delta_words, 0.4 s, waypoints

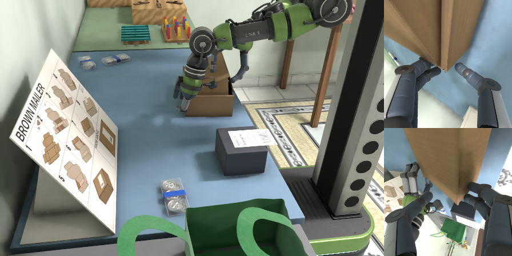R 111 474 1068, -41 84 -36, 89 45 4, 58, tips 0 -36 145, 12 41 146, -12 36 146. L -27 561 1037, -30 81 51, 4 55 -84, 23, tips 0 21 145, 12 -19 147, -12 -20 146. Base. Camera 1416, 1 54 84, 100 -2 0

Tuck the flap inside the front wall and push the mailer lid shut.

R left 25 up 3 near 2 tipright 10 close 17t500500500i500483499m500500500 L right 3 down 1 tipaway 0 open 1t500501500i500498500m500501500 B500500500
